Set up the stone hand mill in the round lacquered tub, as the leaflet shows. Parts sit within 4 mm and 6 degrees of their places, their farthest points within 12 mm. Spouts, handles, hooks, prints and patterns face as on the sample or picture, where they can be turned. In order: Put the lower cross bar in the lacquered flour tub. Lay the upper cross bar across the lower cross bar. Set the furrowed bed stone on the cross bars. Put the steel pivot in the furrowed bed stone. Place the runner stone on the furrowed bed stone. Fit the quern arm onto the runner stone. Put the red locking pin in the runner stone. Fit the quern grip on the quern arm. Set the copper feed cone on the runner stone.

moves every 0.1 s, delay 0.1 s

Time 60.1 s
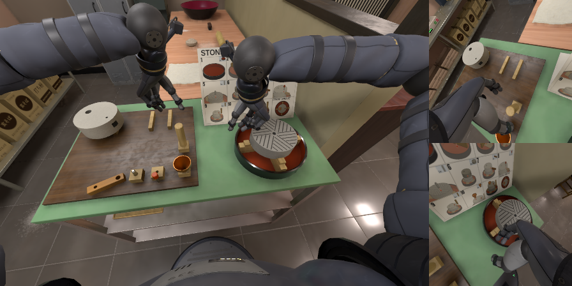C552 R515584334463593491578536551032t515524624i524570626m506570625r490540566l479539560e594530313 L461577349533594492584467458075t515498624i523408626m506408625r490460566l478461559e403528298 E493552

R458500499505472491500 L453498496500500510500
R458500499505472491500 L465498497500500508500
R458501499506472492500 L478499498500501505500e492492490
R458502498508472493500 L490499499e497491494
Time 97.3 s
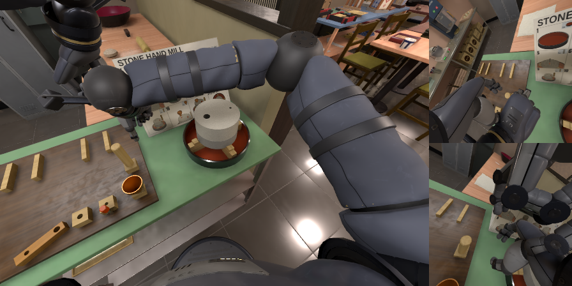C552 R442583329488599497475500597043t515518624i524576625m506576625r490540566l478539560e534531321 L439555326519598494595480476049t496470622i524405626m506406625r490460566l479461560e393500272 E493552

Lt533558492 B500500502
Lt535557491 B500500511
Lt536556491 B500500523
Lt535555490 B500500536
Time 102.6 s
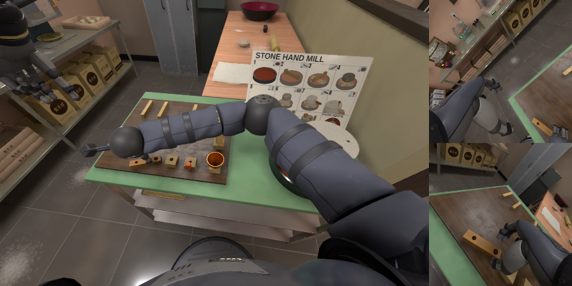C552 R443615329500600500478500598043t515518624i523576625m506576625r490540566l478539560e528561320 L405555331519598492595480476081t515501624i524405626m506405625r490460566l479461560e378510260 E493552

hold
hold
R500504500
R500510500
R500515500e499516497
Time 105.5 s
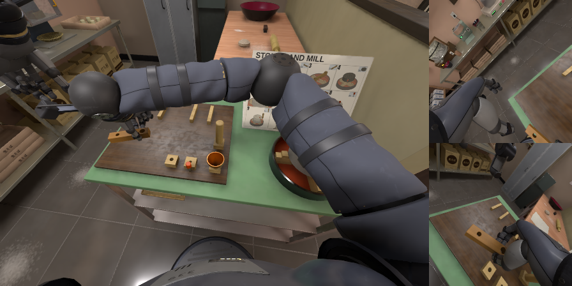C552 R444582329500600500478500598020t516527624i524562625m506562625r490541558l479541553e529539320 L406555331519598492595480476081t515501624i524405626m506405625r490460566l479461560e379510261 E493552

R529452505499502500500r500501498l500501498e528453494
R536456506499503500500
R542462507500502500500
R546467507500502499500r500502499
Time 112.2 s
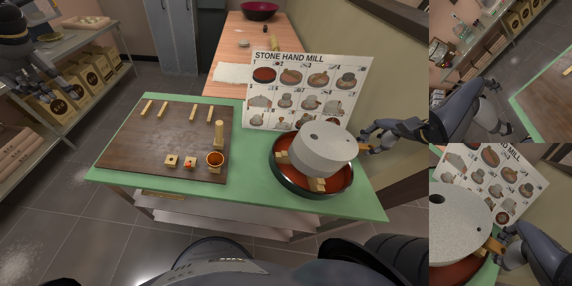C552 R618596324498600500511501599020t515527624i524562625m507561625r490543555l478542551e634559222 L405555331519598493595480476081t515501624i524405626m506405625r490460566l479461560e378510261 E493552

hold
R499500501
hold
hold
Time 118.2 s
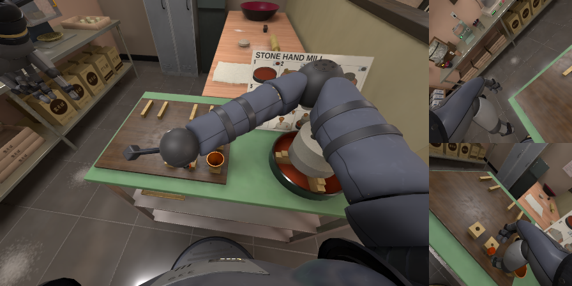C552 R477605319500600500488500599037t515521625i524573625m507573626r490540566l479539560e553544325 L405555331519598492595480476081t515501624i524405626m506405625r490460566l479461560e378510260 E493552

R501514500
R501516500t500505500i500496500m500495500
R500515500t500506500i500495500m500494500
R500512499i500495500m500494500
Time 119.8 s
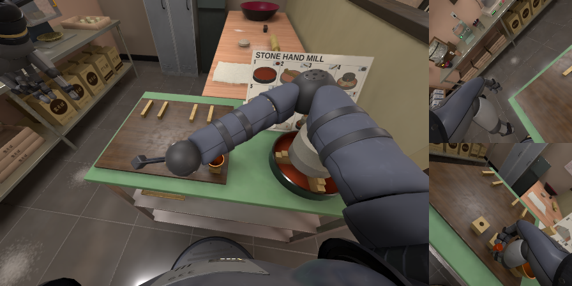C552 R477614319500600500488500599011t515533624i524560625m506558626r490540564l479539558e553549325 L405555331519598492595480476081t515501624i524405626m506405625r490460566l479461560e378510260 E493552

R501482501m500494498r500500497l501501497
R506469503
R514460505r500500497l500500498
R527460510500502500500l500500498
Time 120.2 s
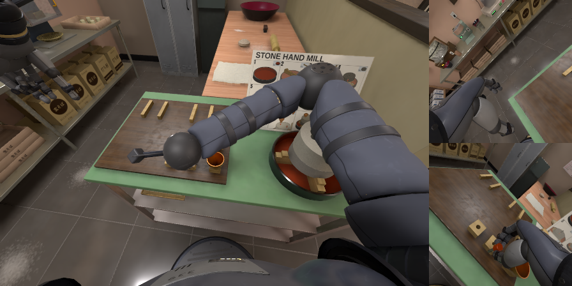C552 R479606319500600500488500599011t516533624i524560625m506558626r491540561l479540555e555544325 L405555331519598492595480476081t515501624i524405626m506405625r490460566l479461560e378510260 E493552

R539465515500503500500t500511497m500493497r500501497l500500498
R547470517500503500500
R550475516500503500500t500512497r499501498l500501498
R552478514500503500500
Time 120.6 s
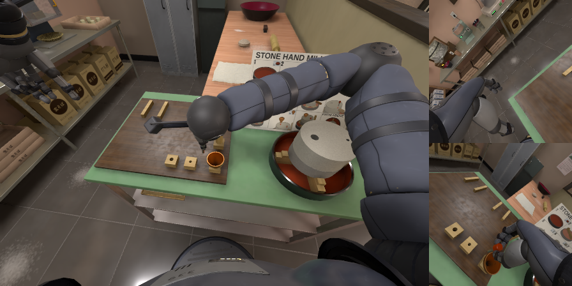C552 R494590325500600500492500600011t516533624i524560625m507558626r491541558l479540553e574535322 L405555331519598492595480476081t515501624i524405626m506405625r490460566l479461560e378510260 E493552

R552480513500503500500i499494499r499501499
R553482511499503500500t500514496m499492497r500502499l500501499
R554483509500504499500i499494498m499492496
R555485507500504499500
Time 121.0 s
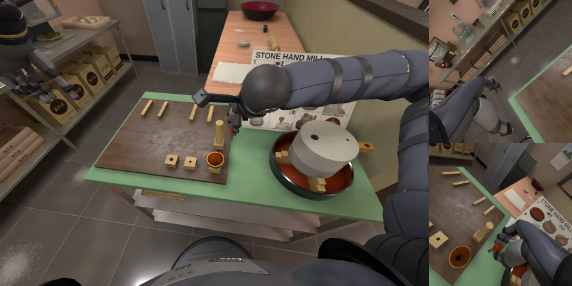C552 R517581331499600500496500600010t515533625i524559626m507558626r490542556l478541551e600534310 L405555331519598492595480476081t515501624i524405626m506405625r490460566l479461560e378510260 E493552

R556486506500503500500t501515495i498493497m499491496
R556488504500503500500
R557489501500504499500i499493498
R557490499500504499500m500492496
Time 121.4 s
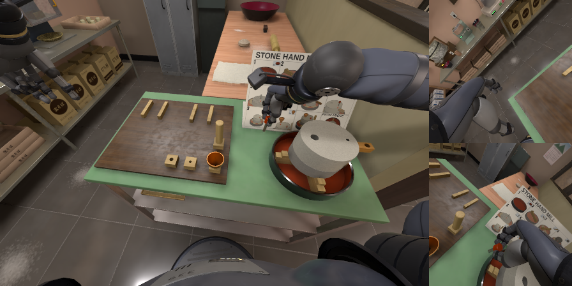C552 R542575334500600500502500600010t515533625i523559625m506557626r490543556l478542551e621537291 L405555331519598492595480476081t515501624i524405626m506405625r490460566l479461560e378510260 E493552

R557491498500504500500
R557493496500503500500
R557494494500503499500
R556496492500504499500
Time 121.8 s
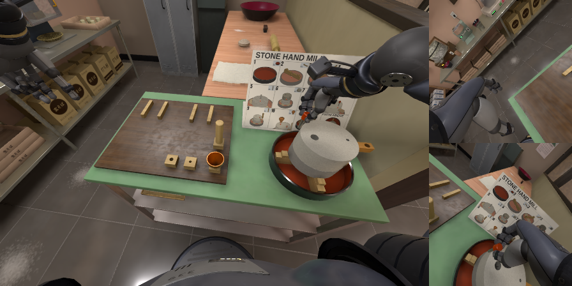C552 R568571333500600500507500600010t516533625i524559625m506557626r490543556l478542551e634544268 L405555331519598492595480476081t515501624i524405626m506405625r490460566l479461560e378510260 E493552

R556499490500504500500
R552503489500503500500
R546507489500502499500e500515461
R532510492500502499500e499512473
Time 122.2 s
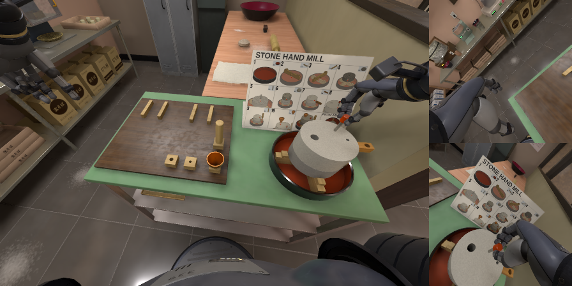C552 R592571328500600500512500599010t516533625i524559625m506557626r490543556l478542551e638551245 L405555331519598492595480476081t515501624i524405626m506405625r490460566l479461560e378510260 E493552

R518511496e499508483
R507508499
hold
hold
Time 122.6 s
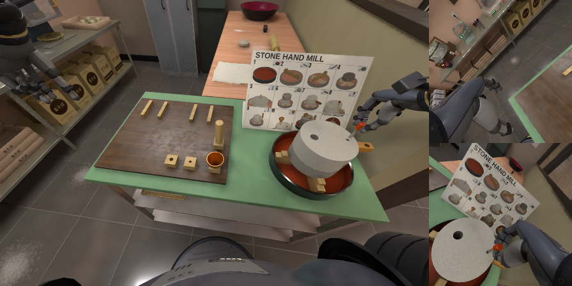C552 R602575326500600500514500599010t516533625i524559625m506557626r490543556l478542551e637555237 L405555331519598492595480477081t515501624i524405626m506405625r490460566l479461560e378510260 E493552

hold
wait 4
Rt499515495
hold
hold
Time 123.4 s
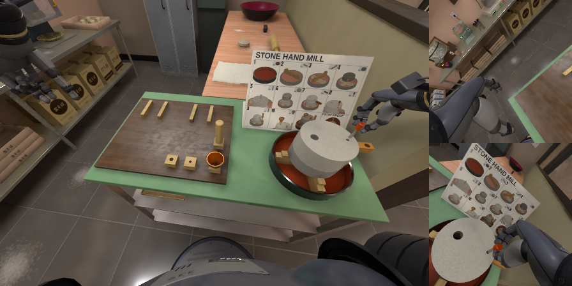C552 R602575326500600500514500599010t516533625i524559625m506557626r490543556l478542551e637555237 L405555331519598492595480476081t515501624i524405626m506405625r490460566l479461560e378510260 E493552

R500506499501500499500
R500512498503500498500
R500514498
R500514499
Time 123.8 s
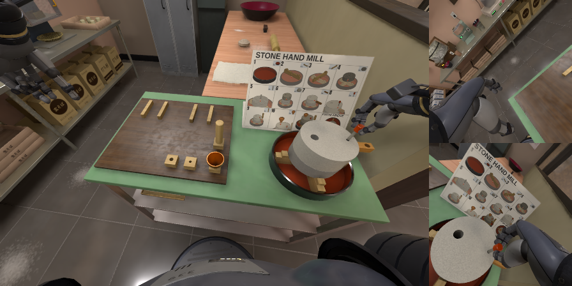C552 R602578326502600502514498599010t515533624i524559625m506557626r490543556l478542551e637555234 L405555331519598492595480476081t515501624i524405626m506405625r490460566l479461560e378510260 E493552

R500514500
R500515500
R500514500
R500511499
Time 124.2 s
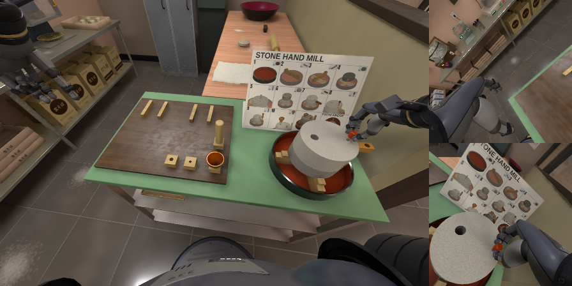C552 R602584326502600503514497599010t515533624i524559625m506557626r490543556l478542551e637556232 L405555331519598492595480476081t515501624i524405626m506405625r490460566l479461560e378510260 E493552

R500506499
R500502500
hold
hold
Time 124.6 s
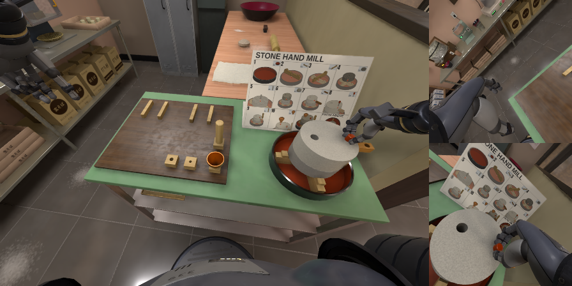C552 R602587326502600503514497599010t515533625i524559625m506558626r490543556l478542551e637555231 L405555331519598493595480476081t515501624i524405626m506405625r490460566l479461560e378510261 E493552

hold
R500501500t500508498i499496499m500496498
R500500500t500499500i500499500m500499500
Rt500498500i500501500m500501500
R500500500t500498500i500503500m500503500
Rt500497500i500504500m500504500
R500499500t500493500i500508500m500510500r500499502l500499501
Rt500492500i500507500m500510500r500497503l501497503
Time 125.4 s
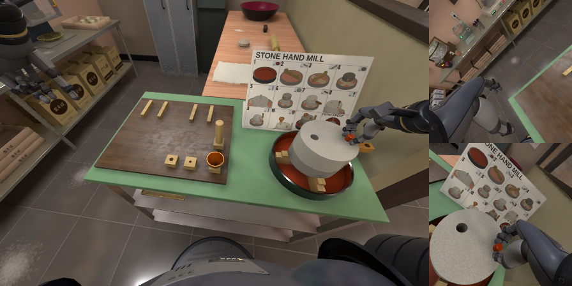C552 R602587326502600503514497599015t515531625i524561626m506560626r490543556l478542551e637555231 L405555331519598492595480476081t515501624i524405626m506405625r490460566l479461560e378510260 E493552

Rt500496500m500507500r500498506l500499504
Rr500499504l500499503
Rl500499505
R500495500r500500502
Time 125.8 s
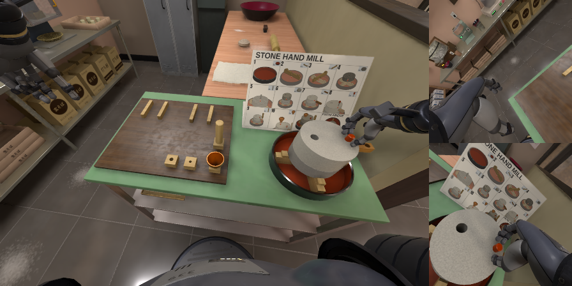C552 R602587326502600503514497599031t515524625i524569626m506570626r490540561l478540555e637555231 L405555331519598492595480476081t515501624i524405626m506405625r490460566l479461560e378510260 E493552

R500487500l501500504
R495481501t500493500i499507500m500507500r500500502l501500502
R487478503t500492500i499508500r500500502
R473480506499500500500r500500502
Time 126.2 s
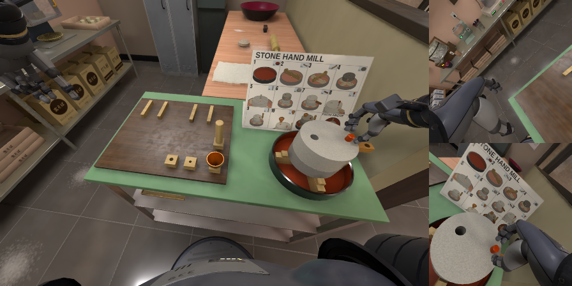C552 R601582326502600503514497599034t515523625i524571626m506572626r490540563l479539559e637555233 L405555331519598493595480476081t515501624i524405626m506405625r490460566l479461560e378510261 E493552

R457487511r500500502
R446495514498500500500
R442500514
R440503514498500501500e486481564
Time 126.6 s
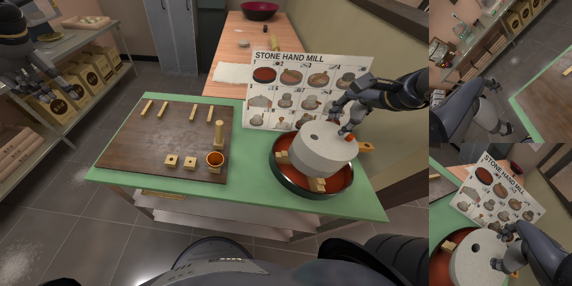C552 R584576330502600501514498599046t515516625i523577626m506577626r490540566l479539560e637549252 L405555331519598493595480476081t515501624i524405626m506405625r490460566l479461560e378510261 E493552

R441504514e479479564
R442505514499500501500e471480563
R441508514498500501500
R440508514
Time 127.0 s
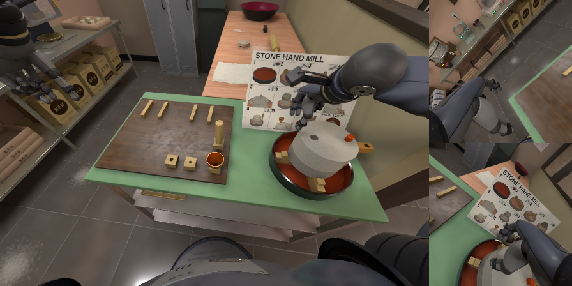C552 R558578336501600499514501599046t515516625i523577626m506577626r490540566l479539560e628541281 L405555331519598493595480477081t515501624i524405626m506405625r490460566l479461560e378510261 E493552

R441509514499500501500
R441509514498500501500
R442510514e448493542
R445510513499499501500
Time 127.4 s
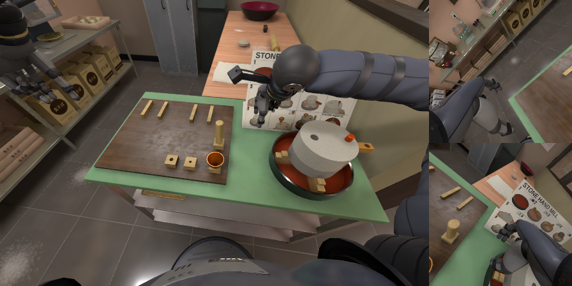C552 R532582342501600496515504599046t515516625i523577626m506577626r490540566l479539560e608537305 L405555331519598493595480477081t515501624i524405626m506405625r490460566l479461560e378510260 E493552

R449509511
R459507509499500501500
R472505506
R485503503
